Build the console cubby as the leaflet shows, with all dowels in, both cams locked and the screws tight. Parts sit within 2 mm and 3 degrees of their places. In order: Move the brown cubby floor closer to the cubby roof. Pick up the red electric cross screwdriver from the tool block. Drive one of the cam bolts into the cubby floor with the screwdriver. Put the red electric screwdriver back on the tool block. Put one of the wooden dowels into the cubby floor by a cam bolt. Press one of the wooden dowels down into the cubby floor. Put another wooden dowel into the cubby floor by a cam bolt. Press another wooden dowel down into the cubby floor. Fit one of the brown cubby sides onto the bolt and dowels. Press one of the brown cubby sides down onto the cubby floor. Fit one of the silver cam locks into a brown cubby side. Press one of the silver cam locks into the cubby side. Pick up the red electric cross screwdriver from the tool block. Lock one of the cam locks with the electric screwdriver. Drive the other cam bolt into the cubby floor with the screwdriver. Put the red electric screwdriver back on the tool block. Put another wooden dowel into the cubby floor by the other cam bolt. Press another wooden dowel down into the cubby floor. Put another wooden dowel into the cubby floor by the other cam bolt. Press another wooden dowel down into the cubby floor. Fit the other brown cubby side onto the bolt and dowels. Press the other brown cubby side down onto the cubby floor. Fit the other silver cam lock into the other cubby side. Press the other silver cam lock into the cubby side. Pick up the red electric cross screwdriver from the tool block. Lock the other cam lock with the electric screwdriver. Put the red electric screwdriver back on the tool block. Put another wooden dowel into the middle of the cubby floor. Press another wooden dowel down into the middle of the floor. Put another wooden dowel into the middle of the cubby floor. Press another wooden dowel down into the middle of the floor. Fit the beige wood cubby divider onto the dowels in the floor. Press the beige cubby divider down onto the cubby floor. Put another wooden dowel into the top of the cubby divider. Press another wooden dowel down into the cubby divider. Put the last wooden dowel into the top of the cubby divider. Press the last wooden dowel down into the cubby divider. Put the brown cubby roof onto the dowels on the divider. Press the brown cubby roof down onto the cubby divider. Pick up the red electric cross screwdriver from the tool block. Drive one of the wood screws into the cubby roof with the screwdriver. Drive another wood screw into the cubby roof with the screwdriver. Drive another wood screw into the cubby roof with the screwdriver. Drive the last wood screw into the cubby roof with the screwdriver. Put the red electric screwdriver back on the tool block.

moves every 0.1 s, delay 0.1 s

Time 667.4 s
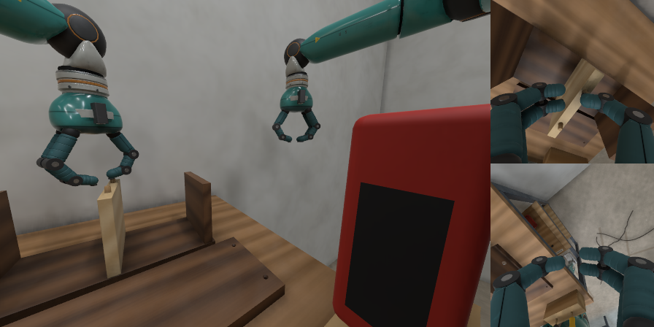C508 R535500369500600500600500504017t500482630i512517630m488517630e590441320 L435519321501600504546496589018t500519628i512483631m488484631e402456252

L498496498t500511510
L503484496497501501500
L512475493499502500500t500505504
L519469490500504499500t500494496
L524468490501506498500t500490493e505479497
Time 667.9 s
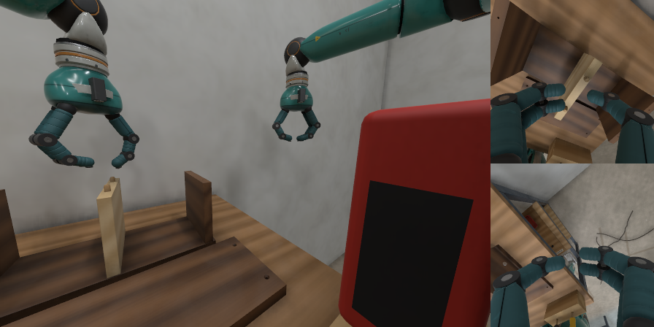C508 R535500369500600500600500504017t500482630i512517630m488517630e590440319 L438510318501600501548499588028t500529638i512483631m488484631e403452251

L522474495501507497500t500491493e506484499
L513485503501505498500
L506496506500503499500
Lt500499499
hold
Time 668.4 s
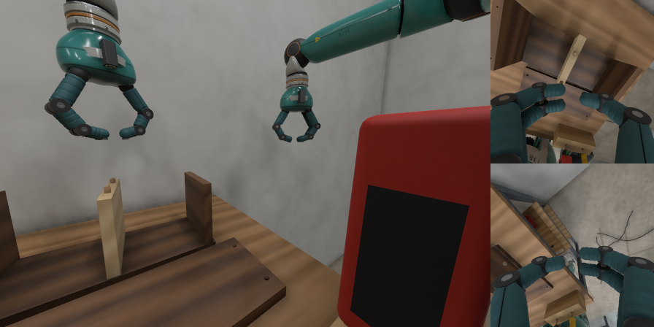C508 R535500369500600500600500504017t500482630i512517630m488517630e590440319 L446500317504600503556496583018t500518630i512483631m488484631e406446251

hold
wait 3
L500502501
hold
hold
hold
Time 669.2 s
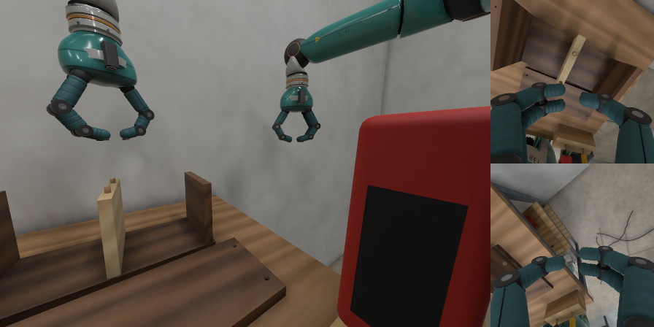C508 R535501369500600500600500504017t500482630i512517630m488517630e590440319 L446501318504600502556496583017t500518630i512483631m488484631e406446251

B500502500
B500507500
B499514500
B499521500
B499527501
B499530501
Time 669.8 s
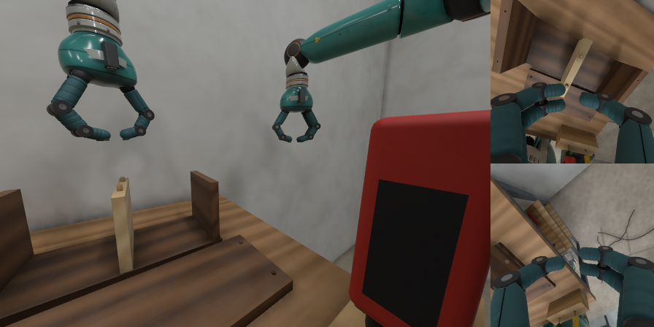C508 R535501369500600500600500504017t500482630i512517630m488517630e590440319 L446501318504600502556496583017t500518630i512483631m488484631e406446251

B499532501
B499532500
B499529500
B499525500
B499519501
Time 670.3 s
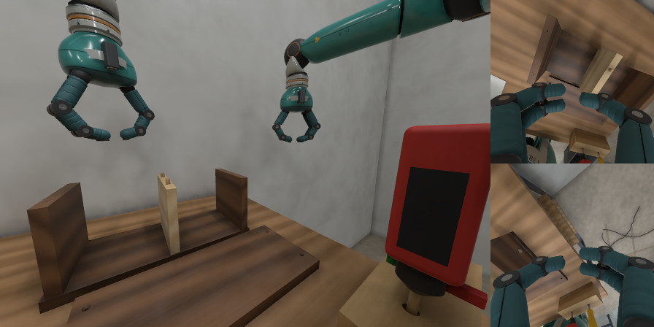C508 R535500369500600500600500504017t500482630i512517630m488517630e590441319 L446501318504600503556496583017t500518630i512483631m488484631e407446251

B499512501
B500505500
L502500501500500500500
hold
hold
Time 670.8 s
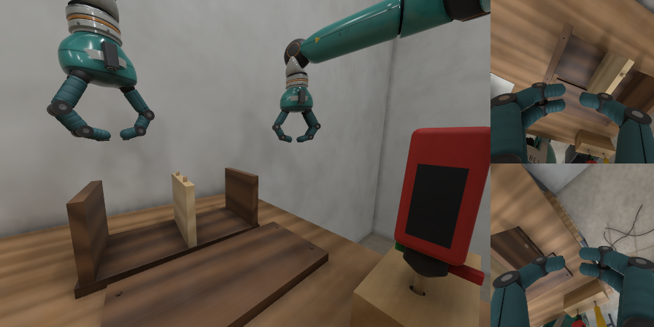C508 R535501369500600500600500504017t500482630i512517630m488517630e590440319 L446501318504600503556496583017t500518630i512483631m488484631e406446251

hold
hold
Lt500505505i500495505m500494505
Lt500521515i500478515m500478515
Lt500540517i500458517m500457517
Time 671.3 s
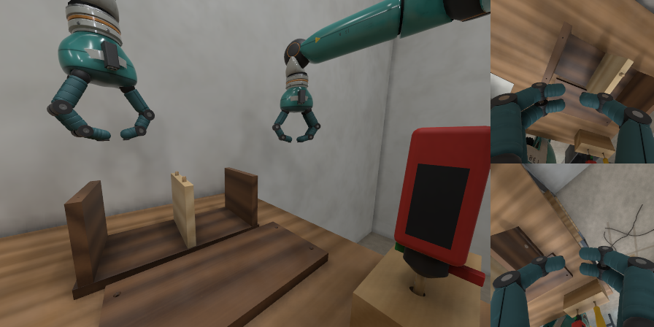C508 R535501369500600500600500504017t500482630i512517630m488517630e590440319 L446501318504600503556496583019t500519631i512482632m488483632e406446251

Lt500547509i500453509m500453509
Lt500532502i500469501m500469501
Lt500519498i500482498m500482498
Li500492498
Lt500504499i500496499
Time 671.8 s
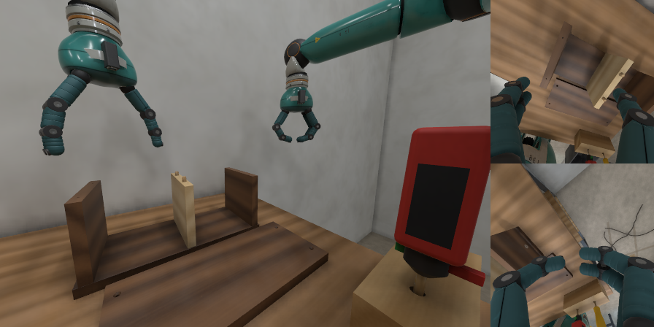C508 R535501369500600500600500504017t500482630i512517630m488517630e590440319 L446501318504600503556496583124t500571647i512430648m488430647e406446251

Rm500500501
Rt500495506i500505506m500505506
Rt500479514i500522515m500522515
Rt500460517i500542517m500542517
Rt500453509i500547509m500547509
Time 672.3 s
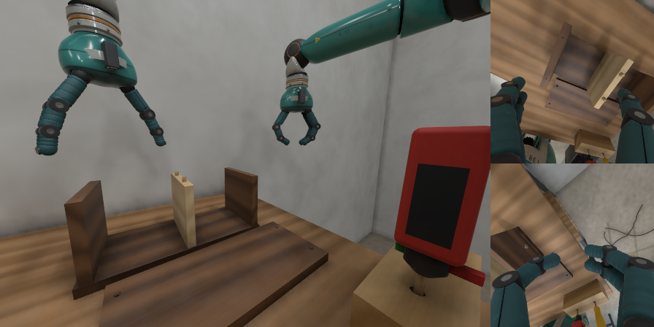C508 R535501369500600500600500504044t500469641i512531642m488531642e590440319 L446501318504600503556496583126t500575646i512426647m488426647e406446251

Rt500468502i500531501m500531501
Rt500481497i500518497m500518497
hold
Ri500504499
hold
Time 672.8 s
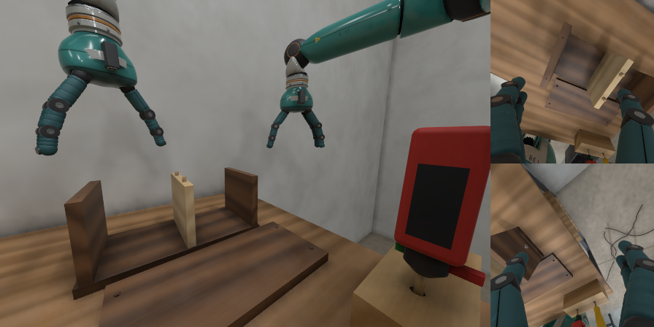C508 R535501369500600500600500504126t500426646i512573646m488573647e590440319 L446501318504600503556496583126t500575646i512426647m488426647e406446251

R500500499t500503500i500496500m500496500 L501500500t500497500i500503500m500504500
R498500494t500513500i500487500m500488500 L506501497500501500500t500497501i500502501m500502501
R495501486t500513500i500488500m500488500 L513502492501503499500t500494502i500504502m500504501
R489503472500499501500i500494500m500493500 L524504486502505498500t500498500i500501500m500501500
R484505460499496502500t500500501m500499501 L534507479502507497500t500498500i500502500
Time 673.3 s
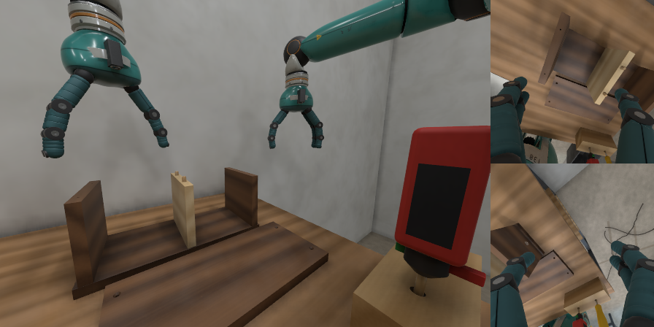C508 R533501365500600500600500505106t500438646i512561647m488562647e591441318 L450501315505600504558494581124t500571647i512429648m488429648e406446251

R483508454496487507500t500495500i500498500m500498500 L543511474503509497500t500496501i500504501m500503501
R483511453493478512500t500500499i500497500m500497500 L546514471504510497500t500501499i500498499m500498499
R484517453492473515500t500503499m500497499 L546519469504510497500t500499500i500501500m500501500
R484522455494473516500t500502500m500501500 L541526468504510496500t500502499i500499499m500499499
R485531459496478514500t500505501i500495500m500497500 L523537473504511496500t500499500e493517500
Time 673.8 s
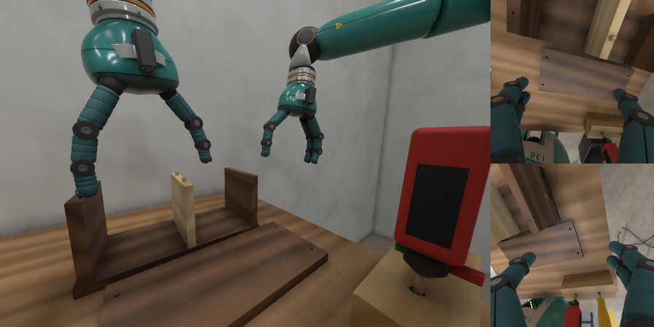C508 R524508339483598489591519537103t500438645i512559647m488559647e599444314 L474509300512599509571485569121t500569647i512431648m488430648e406448251

R487539464497484511500t500501500i500499500m500499500 L501545480504511497500t500496501i500502501m500502501e486523495
R491543476498491507500t500504500i500497500m500496500 L485543491503509497500t500500499i500499500m500499500e481524490
R495541488t500500499i500502500m500501500 L479534499502506498500t500498500i500502500m500502500e481521488
R499532495 L485525502501503499500t500495501i500505501m500505501e487518492
R501522499t500499500 L494518501t500492502i500506501m500506501
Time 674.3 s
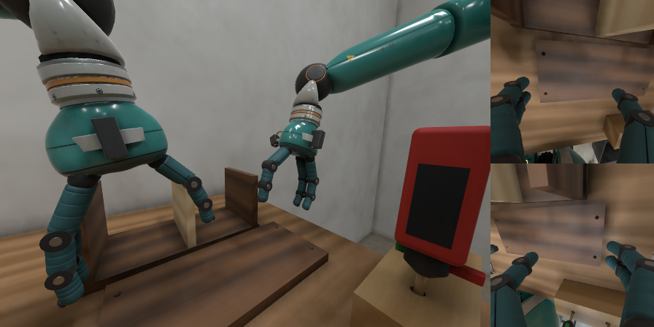C508 R518528326473595482578532554098t500441645i512557647m488557647e601448314 L472530293518598512580478556118t500567646i512432648m488432648e399459248

R501511500 L499510500t500504499i500498499m500499499
Lt500507498
R500500500
Lm500498499
hold
hold
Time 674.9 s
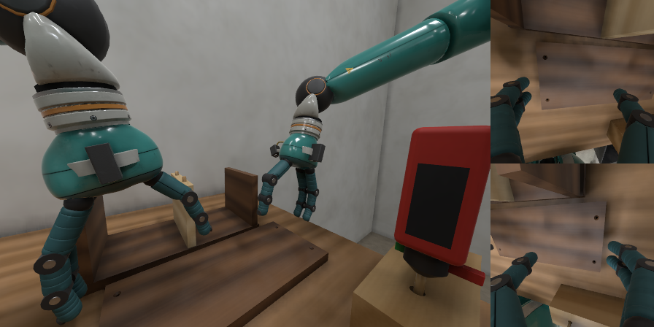C508 R518532326473595482578532553100t500441645i512558647m488558647e599449315 L471533293518598513580478556121t500570646i512432647m488431647e397462248

L501499500
R500499501
L500499500
hold
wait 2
R500506499 L501506500501501500500
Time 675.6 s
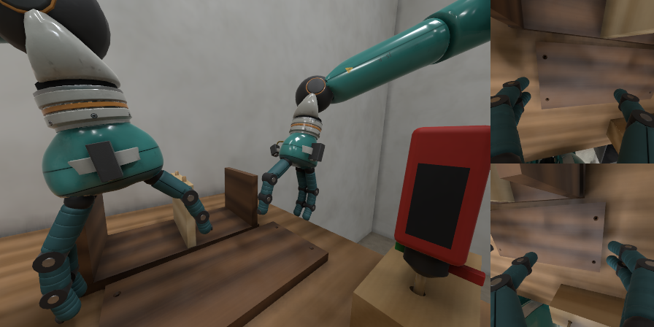C508 R518532326473595482578532553100t500441645i512558647m488558647e599449315 L471533293518598513580478556121t500570646i512432647m488431647e397462248

R500511499 L502513499
R500516499e492498505 L502518498
R500518499499500500500e492499506 L502519498
R499517499e495505506 L501519499
R500516499 L500518500
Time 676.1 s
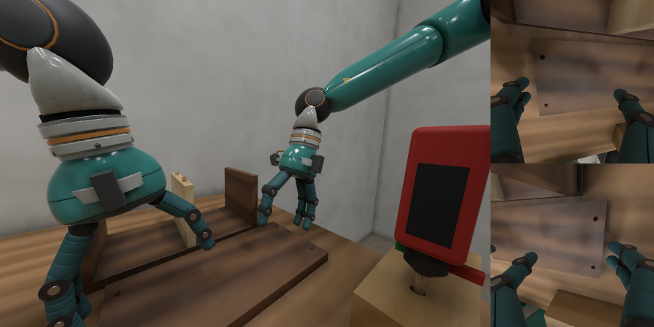C508 R518538326473594481578533553100t500441645i512558647m488558647e597448317 L472540293519597513581477555121t500570646i512432647m488431647e398466249

R498511499 L502512502
R496506497 L504507503
R496502497 L504503503
R498500498 L503501502
R497500498 L503499502
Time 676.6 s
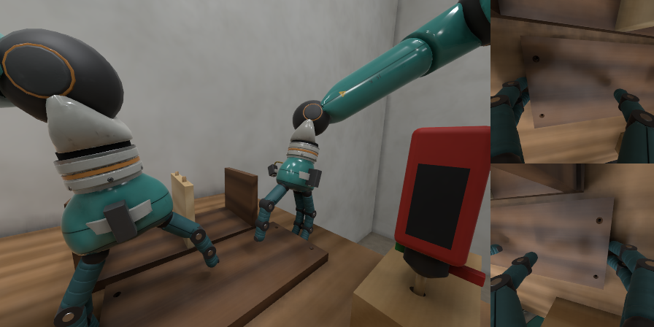C508 R517544325473595481578533553101t500441645i512559647m488559647e594450320 L474546294518597513581477555122t500570646i512431647m488431646e399470250

R496500497 L504499502
R496500497m500498500 L504500503m500502501
Ri500497501m500496500 L504499503i500504501m500504502
R497500498i500495501 L503499502i500506502m500506502
Ri500494501m500494501 Li500507502m500508502
